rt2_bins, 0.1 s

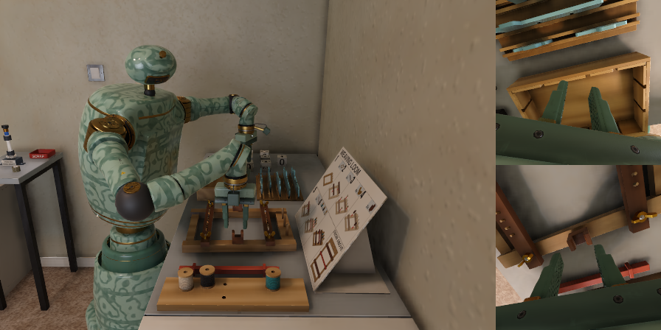R 505 -223 95, 0 0 -100, 99 17 0, 44. L 396 262 127, 0 0 -100, -19 -98 0, 30. Base. Camera 797 -1134 602, -26 91 -32, 96 27 1

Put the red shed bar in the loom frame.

0 126 118 131 128 129 99 171 128 128 128 128 128 128 185 128 128 128
